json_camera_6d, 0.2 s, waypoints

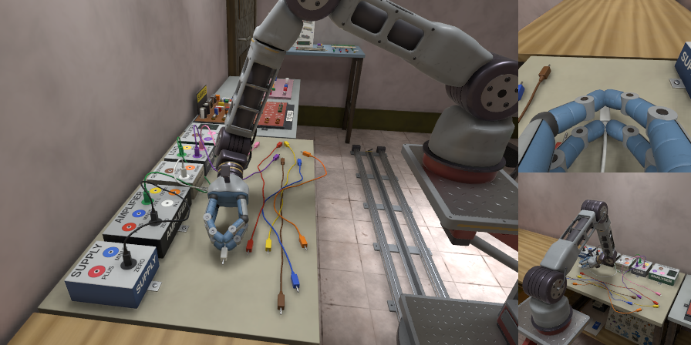R -71 141 702, -2 84 -55, -100 -2 1, 0, tips 18 -4 145, 18 5 145, -18 8 146, -18 -8 146. Base. Camera 514, 2 -87 -49
{"arm": {"position": [-0.071, 0.141, 0.702], "rotation": [0.005, -0.546, -0.838, -1.000, -0.023, 0.009], "gripper": 0.000, "thumb": [0.018, -0.004, 0.145], "index": [0.018, 0.005, 0.145], "middle": [-0.018, 0.008, 0.146], "ring": [-0.018, -0.008, 0.146]}, "base": [0.000, 0.000, 0.000]}

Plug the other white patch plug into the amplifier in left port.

{"arm": {"position": [-0.071, 0.112, 0.694], "rotation": [0.009, -0.501, -0.865, -1.000, -0.020, 0.001], "gripper": 0.000, "thumb": [0.018, 0.026, 0.123], "index": [0.018, -0.038, 0.110], "middle": [-0.018, -0.037, 0.108], "ring": [-0.018, 0.038, 0.108]}, "base": [0.000, 0.000, 0.000]}
